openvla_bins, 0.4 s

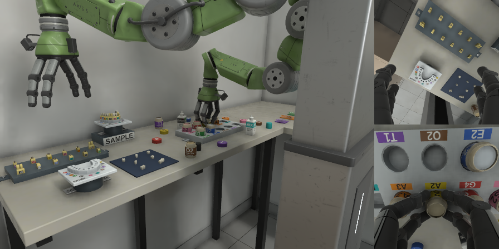R 80 -13 1082, -7 95 32, -71 17 -68, 16, tips 19 -17 146, 18 16 146, -18 16 146, -18 -17 146. L -303 -68 626, 0 97 25, 23 -25 94, 126, tips 18 74 147, 18 -74 147, -18 -74 147, -18 74 147. Base. Camera 304, 1 -97 -26

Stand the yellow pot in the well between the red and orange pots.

128 128 128 128 128 128 64 128 123 129 128 133 129 128 133 129 128 123 129 128 128 128 128 128 128 255 128 128 128 128 128 128 128 128 128 128 128 128 128 128 128
